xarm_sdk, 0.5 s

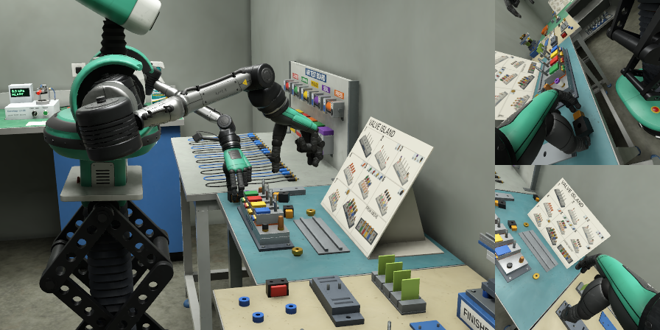R 399 -305 254, 1 -1 -100, 94 35 1, 82, tips 15 -2 124, 24 95 126, 7 95 125, -10 40 66, -21 39 59. L 342 243 27, 1 0 -100, -14 99 0, 57, tips 15 -11 125, 23 -83 125, 6 -83 125, -10 -40 66, -21 -39 60. Base. Camera 78 -1557 582, 16 95 -25, 98 -17 -2
right.set_servo_cartesian([398.6, -304.5, 253.8, 179.6, 0.5, 110.5])
right.set_gripper_position(730)
right.move_thumb(15.2, -2.2, 124.5)
right.move_index(23.8, 95.2, 125.7)
right.move_middle(6.6, 95.4, 125.1)
right.move_ring(-9.8, 40.5, 66.1)
right.move_little(-21.2, 38.7, 59.5)
left.set_servo_cartesian([342.2, 242.5, 26.5, 179.8, 0.4, -171.8])
left.set_gripper_position(505)
left.move_thumb(14.7, -11.0, 124.5)
left.move_index(23.3, -83.0, 125.3)
left.move_middle(6.4, -83.0, 125.1)
left.move_ring(-9.8, -40.2, 65.9)
left.move_little(-21.3, -39.1, 59.5)
base.move(0.0, 0.0, 0.0)

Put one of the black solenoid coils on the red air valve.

right.set_servo_cartesian([398.6, -304.6, 254.1, 179.6, 0.5, 110.5])
right.set_gripper_position(733)
right.move_thumb(15.3, -2.9, 124.5)
right.move_index(23.8, 95.3, 125.7)
right.move_middle(6.6, 95.2, 125.1)
right.move_little(-21.0, 38.6, 59.5)
left.set_servo_cartesian([342.3, 242.2, 23.7, 179.8, 0.5, -171.8])
left.set_gripper_position(414)
left.move_thumb(14.7, -16.0, 124.5)
left.move_index(23.3, -78.0, 125.3)
left.move_middle(6.4, -78.0, 125.1)
left.move_little(-21.1, -39.1, 59.6)
base.move(0.1, 0.0, 0.0)
